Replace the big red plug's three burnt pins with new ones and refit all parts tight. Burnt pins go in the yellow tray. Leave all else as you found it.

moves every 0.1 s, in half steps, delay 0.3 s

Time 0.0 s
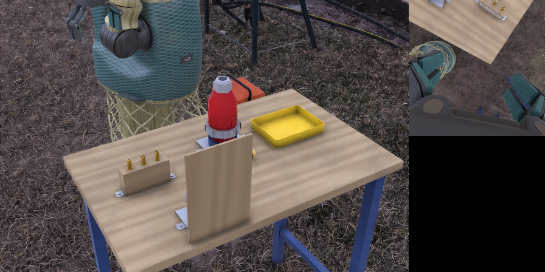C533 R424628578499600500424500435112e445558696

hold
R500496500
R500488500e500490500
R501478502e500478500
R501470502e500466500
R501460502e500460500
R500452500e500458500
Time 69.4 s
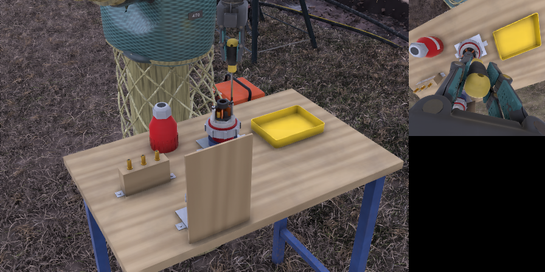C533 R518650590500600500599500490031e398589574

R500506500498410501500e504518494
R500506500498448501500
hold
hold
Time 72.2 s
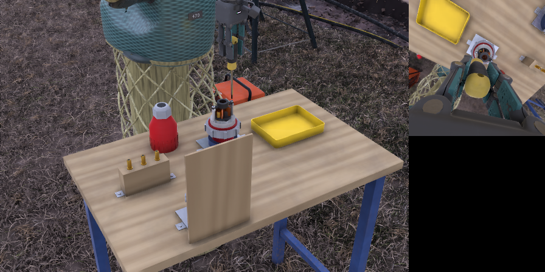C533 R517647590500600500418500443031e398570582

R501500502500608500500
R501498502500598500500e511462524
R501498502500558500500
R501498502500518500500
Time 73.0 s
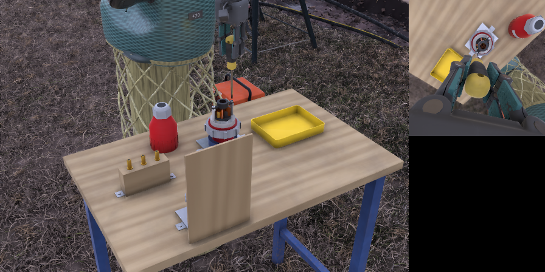C533 R517647590500600500421500562031e401556590

R501514502500502500500
R501514502500494500500
R500510500500454500500e497524484
R500506500500414500500e491540475
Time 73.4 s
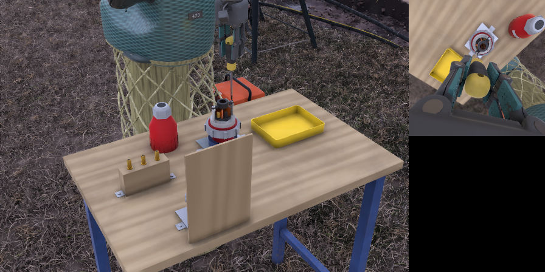C533 R517649590500600500421500562031e401557590

R499506498500396500500e490546474
R499506498500392500500
R499506498500392500500e492542477
R500506500500392500500
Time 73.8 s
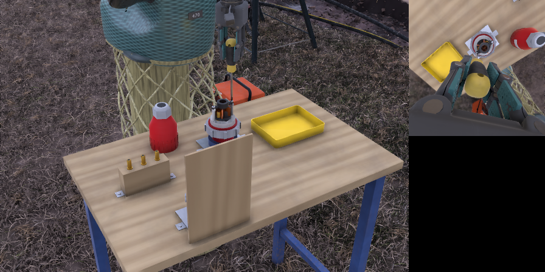C533 R517650590500600500406500533031e401561587

R499506498500392500500e495540480
R500506500500390500500
R500506500500392500500e499536483
R500506500500394500500
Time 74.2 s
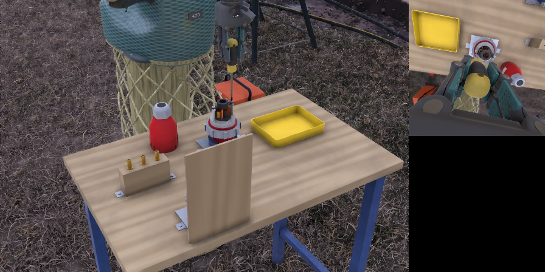C533 R517650590500600500411500455031e399569583

R499506498500396500500e495534485
R499506498500396500500
R500506500500396500500e501532487
R502506499498396501500
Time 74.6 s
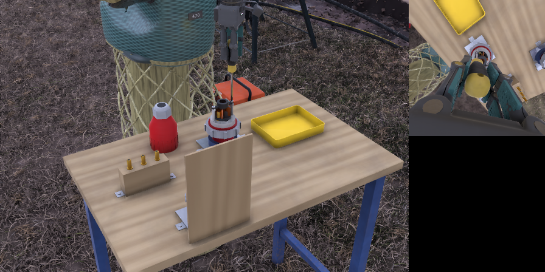C533 R517649590500600500480500402031e398577579

R502506499498396501500e501530487
R502506499500398500500
R500506500499398498500e498528490
R500506500499396498500
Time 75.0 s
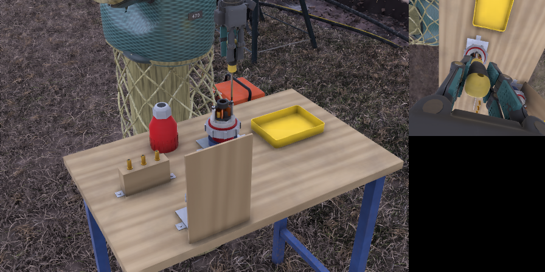C533 R517649590500600500546500411031e398582577

R500506500499396498500e500528491
R502506499500396500500
R502506499500396500500e500526491
R500506500497396499500e500530491
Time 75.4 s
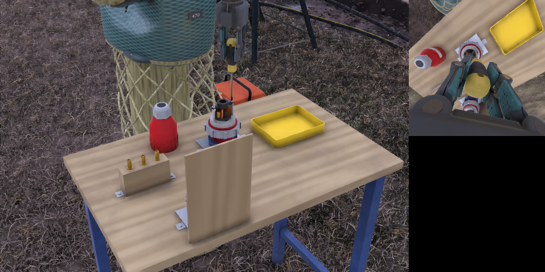C533 R517649590500600500595500469031e398587575

R500504500499396498500
R500504500499410498500e499522494
R500504500498448501500
R500506500498482501500
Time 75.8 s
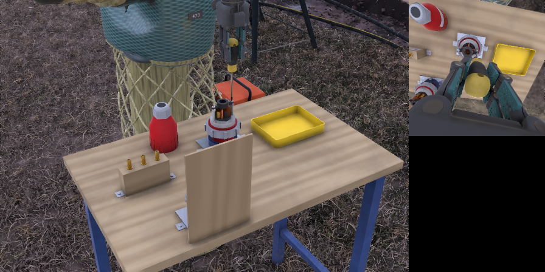C533 R518649590500600500590500544031e398592573

hold
hold
R499496498500500500500
R500486500500506500500
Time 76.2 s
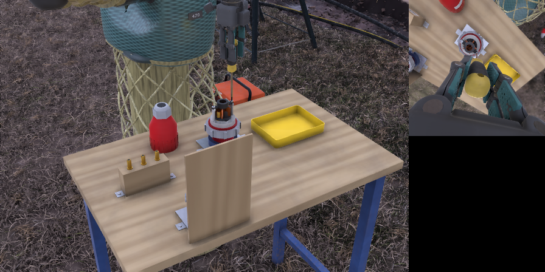C533 R518649590500600500563500577031e398594572

R500484500500542500500
R501490502501582502500e501480506
R503496501501600502500e502482505
R502498499500602500500
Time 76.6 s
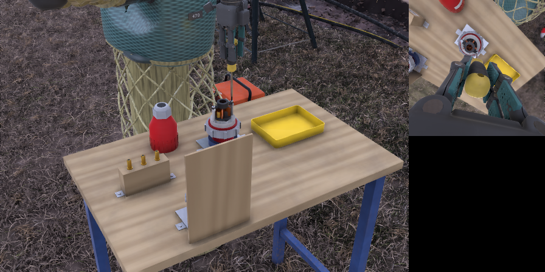C533 R517648590501600500565499576031e398594572

R500498500500602500500e500474509
R498498501500602500500
R500498500501602502500e501478508
R503498501501602502500
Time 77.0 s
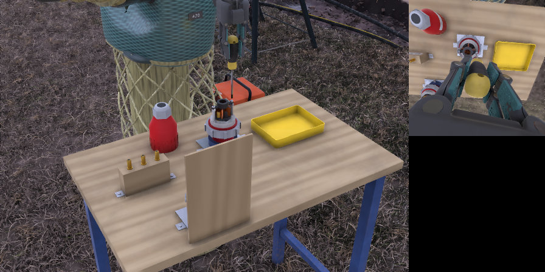C533 R518647589500600500600500508031e398588575

R500500500500604500500e500478509
R498498501500604500500
R498498501500602500500e498476510
R500498500501602502500
